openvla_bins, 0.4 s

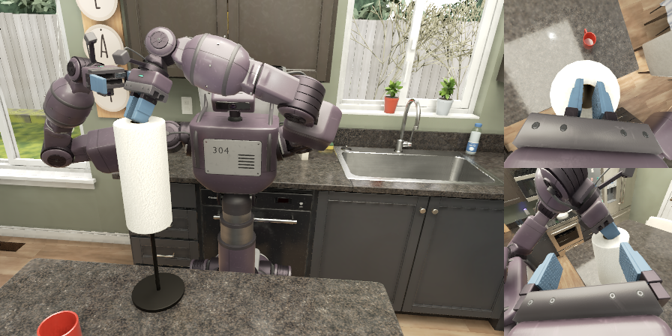R -344 -222 873, 80 34 -49, -59 29 -75, 94. L -264 -119 764, -34 94 -7, -80 -25 54, 18. Camera 1636, 2 -92 -39

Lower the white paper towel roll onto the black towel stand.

128 128 128 128 128 128 255 126 196 156 128 128 128 60
